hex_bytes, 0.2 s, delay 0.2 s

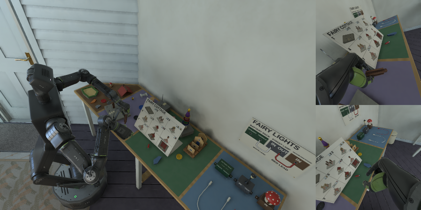R -115 980 738, 20 79 58, 80 21 -57, 8, tips 15 30 125, 16 63 125, 6 44 74, -10 40 66, -22 39 60. L -192 1202 1068, 16 95 -29, -95 22 22, 5, tips 16 -31 124, 16 -57 125, 6 -45 63, -10 -43 56, -22 -42 51. Base. Camera 2102, 5 70 71, 100 -7 0

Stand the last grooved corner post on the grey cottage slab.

800800800800800800EB580080080080080080080080080080080080080080080077894172F7C46349D9FFF800800800800800800800800800800800800800800800800800800
